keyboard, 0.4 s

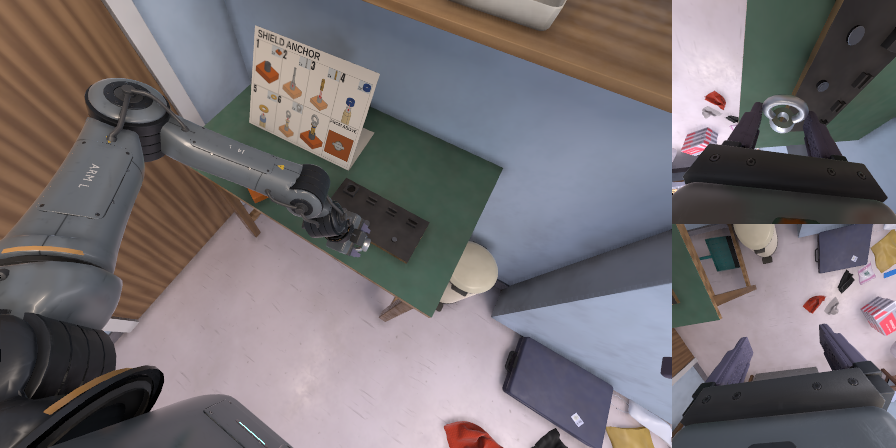R 523 437 -56, 0 100 2, 85 1 -53, 94. L 62 686 257, 41 90 11, 39 -29 87, 58. Base. Head 33 66. Camera 770, 0 91 41, 100 0 0

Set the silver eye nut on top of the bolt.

L> a54 r18 w39 i10 e6 j11 x6
